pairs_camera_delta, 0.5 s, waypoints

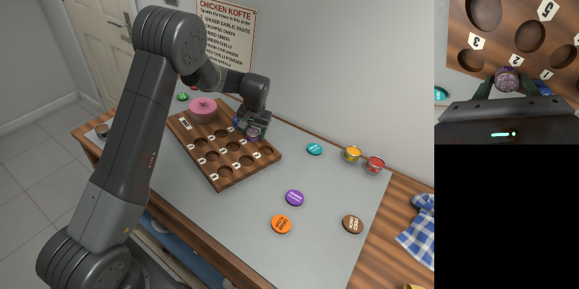R 132 -39 939, 7 58 81, -90 -31 31, 63. Base. Camera 701, 0 -70 -71

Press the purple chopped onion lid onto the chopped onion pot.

position x=+4 y=-20 z=-34 rotation rx=-0.2 ry=+0.6 rz=+0.8 | base forward=+0 left=+0 turn_left=+0.0
